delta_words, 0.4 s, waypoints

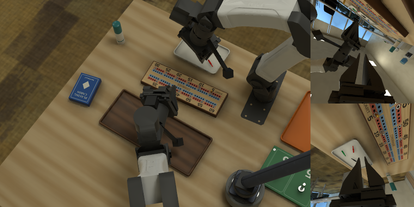R 33 1215 738, -18 96 22, -77 0 -64, 13. L -60 1153 610, 23 11 97, -94 28 20, 13. Camera 2055, -8 89 44, 100 9 0

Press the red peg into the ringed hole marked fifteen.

R right 16 down 18 away 26 cw 13 close 1 L right 23 up 7 near 18 tipnear 11 ccw 2 tipright 32
